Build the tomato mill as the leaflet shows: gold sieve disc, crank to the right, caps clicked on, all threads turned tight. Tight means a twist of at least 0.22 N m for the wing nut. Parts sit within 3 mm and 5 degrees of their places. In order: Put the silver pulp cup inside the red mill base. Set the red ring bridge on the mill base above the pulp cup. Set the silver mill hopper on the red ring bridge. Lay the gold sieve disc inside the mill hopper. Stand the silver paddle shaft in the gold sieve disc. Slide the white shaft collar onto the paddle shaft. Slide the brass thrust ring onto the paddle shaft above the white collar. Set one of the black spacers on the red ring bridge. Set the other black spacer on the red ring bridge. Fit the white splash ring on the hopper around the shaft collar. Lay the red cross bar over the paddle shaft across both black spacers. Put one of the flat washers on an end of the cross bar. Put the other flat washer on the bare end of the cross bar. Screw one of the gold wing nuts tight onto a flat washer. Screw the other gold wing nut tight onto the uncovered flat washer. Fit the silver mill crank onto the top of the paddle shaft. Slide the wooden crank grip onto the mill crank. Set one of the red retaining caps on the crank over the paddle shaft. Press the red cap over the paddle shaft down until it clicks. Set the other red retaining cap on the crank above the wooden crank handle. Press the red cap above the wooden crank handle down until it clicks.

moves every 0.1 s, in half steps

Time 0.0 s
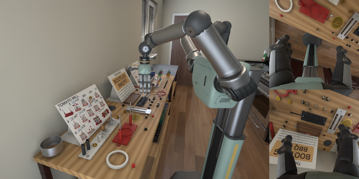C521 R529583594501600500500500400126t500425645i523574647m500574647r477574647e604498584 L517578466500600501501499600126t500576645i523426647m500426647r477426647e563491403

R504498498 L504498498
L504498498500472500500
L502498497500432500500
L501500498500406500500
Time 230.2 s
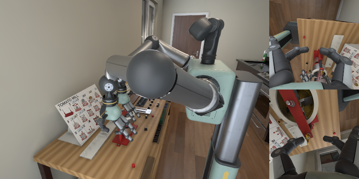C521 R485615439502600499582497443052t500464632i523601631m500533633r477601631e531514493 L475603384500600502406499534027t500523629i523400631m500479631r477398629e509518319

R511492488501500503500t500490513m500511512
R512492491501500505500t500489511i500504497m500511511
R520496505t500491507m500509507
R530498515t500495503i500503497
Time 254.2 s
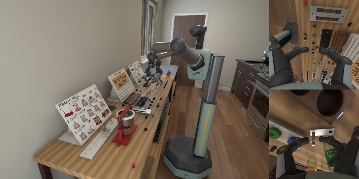C521 R593658785500600500470500595023t500479629i523603629m500520631r477603629e647556742 L538603560499600501406499535027t500523629i523400631m500479631r477398629e572518494

Rt500505500m500495500
Rt500504500m500495500
Rt500503500m500495500
Rt500503500m500495500
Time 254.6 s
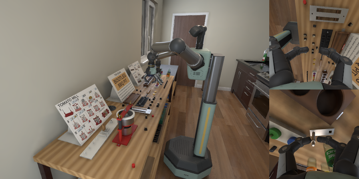C521 R592658785500600500470500595013t500483629i523603629m500514631r477603629e647556742 L538603560499600501406499535027t500523629i523400631m500479631r477398629e572518494

Rt500503500m500495500
Rt500504500m500495500
Rt500499500m500495500
Rt500504497i500498502m500492495r500498502
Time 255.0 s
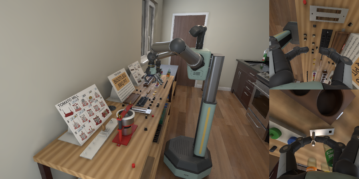C521 R592658785500600500470500595007t500485630i523603629m500509632r477603629e647556742 L538603560499600501406499535027t500523629i523400631m500479631r477398629e572518494

Rt500510492i500494505m500484488r500494505
Rt500515489m500479483
Rt500514491i500494505m500480485r500494505
R501492498t500515491i500494505m500479485r500494505
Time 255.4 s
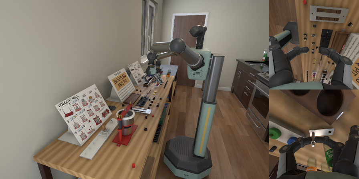C521 R592658785500600500470500595004t500486628i523596634m500508630r477596634e647556742 L538603560499600501406499535027t500523629i523400631m500479631r477398629e572518494

R501484498i500494505r500493505
R502470497i500493505r500493505
R502452497500498500500m500478484r500493504
R500430488500486500500r500494504
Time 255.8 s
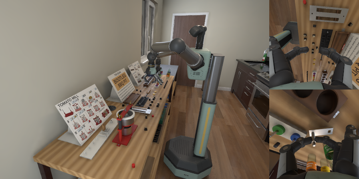C521 R592651785500600500468500595004t500487628i523589640m500509631r477588640e648554743 L538603560499600501406499535027t500523629i523400631m500479631r477398629e572518494

R495416476502474501500i500498501r500494503
R489426452502466501500i500498501r500495503
R482446427500464500500i500497502
R476462414500462500500i500496502m500478483r500497502e505474499
